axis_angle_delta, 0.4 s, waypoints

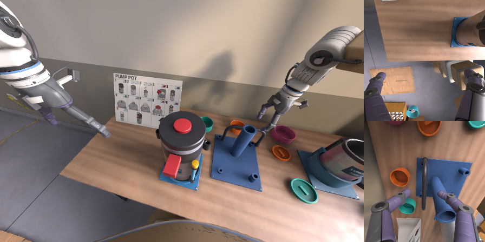R 466 -348 199, 3 13 -99, -98 21 0, 56, tips 0 -37 146, 0 36 146. L 317 290 329, 0 0 -100, -24 -97 0, 126, tips 0 89 137, 0 -88 138. Base. Camera 103 0 593, 68 1 -73, 1 -100 0

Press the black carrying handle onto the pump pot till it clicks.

right position: -0.1 0.0 -2.5; gripper: 4.7; thumb: 0.0 0.5 0.0; index: 0.0 -0.5 0.0
left position: 0.0 0.0 0.0; thumb: 0.0 0.0 0.0; index: 0.0 -0.1 0.0
base: 0.0 0.0 0.0
